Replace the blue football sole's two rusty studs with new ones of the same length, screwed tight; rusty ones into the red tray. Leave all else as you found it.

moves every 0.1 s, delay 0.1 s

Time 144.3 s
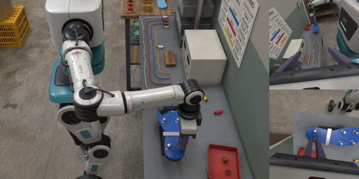C543 R544717403501600500504500600014e469650392 L507651574524566428403512478128e463666659

R496504498
R496504500
R496504501
R498502499
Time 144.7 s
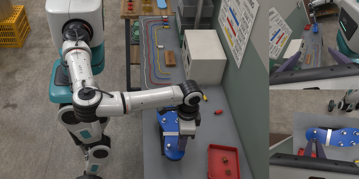C543 R543717403501600499504501600014e468650392 L508651574524566429403512478128e463666659

hold
R499503499
R499504499
hold
R499505499
R499505499500500500500
hold
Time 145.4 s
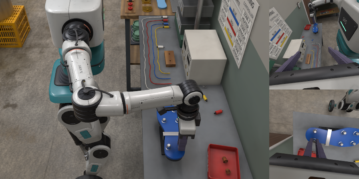C543 R543717403501600499504501600014e468650392 L507651574524566428403512478128e463666659

R499504499
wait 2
R499504498
R499504499
R498504500
R499504500
hold
R500504500
hold
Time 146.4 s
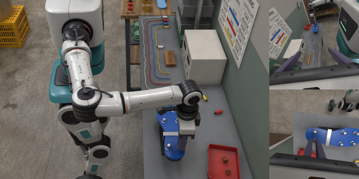C543 R543717403501600499504500600014e468650391 L507651574524566428403512478128e463666659

R500504499
R501504499
R500504498
hold
R500504497
R499504497
hold
R498504498
R497504498
hold
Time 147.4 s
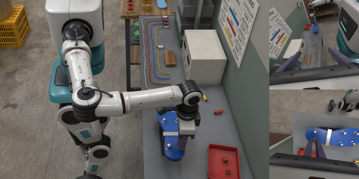C543 R543717403501600500504500600014e468650391 L507651574524566428403512478128e463666659

hold
R497504500
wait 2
R497505501
R498504502
hold
R499504502
R500504502
R501504502
